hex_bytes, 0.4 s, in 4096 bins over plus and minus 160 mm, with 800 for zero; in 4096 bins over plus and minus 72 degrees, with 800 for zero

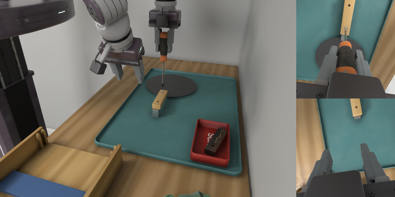R -49 251 573, 14 88 46, 95 1 -30, 52. L 55 229 758, 0 100 0, -95 0 32, 30. Base. Camera 456, 0 49 87, 100 0 0

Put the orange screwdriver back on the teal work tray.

83C78B7FA8038289F972682D8EE7997F08A76BFC77800800800
